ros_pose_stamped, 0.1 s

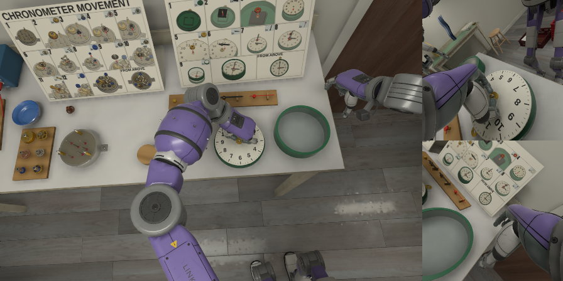R 561 -199 102, 0 0 -100, 99 13 0, 56, tips 15 -2 125, 15 95 125, 6 44 74, -10 40 66. L 542 88 27, 2 -1 -100, 53 85 0, 6, tips 18 -32 106, 18 -61 109, 7 -45 63, -10 -43 56. Base. Camera 300 179 777, 33 0 -94, -24 -97 -8
right_pose: {position: {x: 0.5611, y: -0.1991, z: 0.1023}, orientation: {x: -0.659, y: -0.752, z: 0.000, w: 0.002}}
right_gripper: {position: 0.0561}
right_thumb: {thumb_x: 0.0146, thumb_y: -0.0016, thumb_z: 0.1249}
right_index: {index_x: 0.0151, index_y: 0.0953, index_z: 0.1253}
right_middle: {middle_x: 0.0063, middle_y: 0.0437, middle_z: 0.0741}
right_ring: {ring_x: -0.0099, ring_y: 0.0403, ring_z: 0.0656}
left_pose: {position: {x: 0.5419, y: 0.0884, z: 0.0274}, orientation: {x: 0.275, y: 0.961, z: -0.005, w: 0.010}}
left_gripper: {position: 0.0062}
left_thumb: {thumb_x: 0.0176, thumb_y: -0.0317, thumb_z: 0.1063}
left_index: {index_x: 0.0179, index_y: -0.0608, index_z: 0.1087}
left_middle: {middle_x: 0.0065, middle_y: -0.0449, middle_z: 0.0632}
left_ring: {ring_x: -0.0100, ring_y: -0.0428, ring_z: 0.0557}
base: {forward: 0.0000, left: 0.0000, turn_left: 0.000}

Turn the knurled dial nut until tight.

right_pose: {position: {x: 0.5613, y: -0.1991, z: 0.1023}, orientation: {x: -0.659, y: -0.752, z: 0.000, w: 0.001}}
right_gripper: {position: 0.0557}
right_index: {index_x: 0.0151, index_y: 0.0962, index_z: 0.1253}
right_middle: {middle_x: 0.0063, middle_y: 0.0437, middle_z: 0.0735}
right_ring: {ring_x: -0.0099, ring_y: 0.0403, ring_z: 0.0657}
left_pose: {position: {x: 0.5416, y: 0.0886, z: 0.0271}, orientation: {x: 0.273, y: 0.962, z: -0.005, w: 0.008}}
left_gripper: {position: 0.0023}
left_thumb: {thumb_x: 0.0176, thumb_y: -0.0327, thumb_z: 0.1053}
left_index: {index_x: 0.0189, index_y: -0.0578, index_z: 0.1067}
left_middle: {middle_x: 0.0066, middle_y: -0.0450, middle_z: 0.0632}
left_ring: {ring_x: -0.0099, ring_y: -0.0425, ring_z: 0.0561}
